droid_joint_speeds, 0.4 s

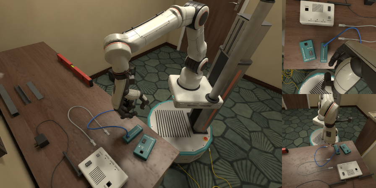R joints -38 26 77 -21 98 -5, 437 403 903, -70 -7 -71, 68 20 -70, 11, tips 24 44 155, 25 90 156, 8 62 105, -14 57 94, -31 55 85. Torso joints 345. Camera 480 824 1402, -7 -73 -68, -100 3 7

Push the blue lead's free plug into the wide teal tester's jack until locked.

[0.35, -0.13, 0.38, 0.70, -0.41, -0.77, 0.92, 0.000, 0.000, 0.000, 0.000, 0.000, 0.000, 0.000, 0.000, 0.000, 0.000, 0.000, 0.000, 0.000, 0.000, 0.000, 0.000]
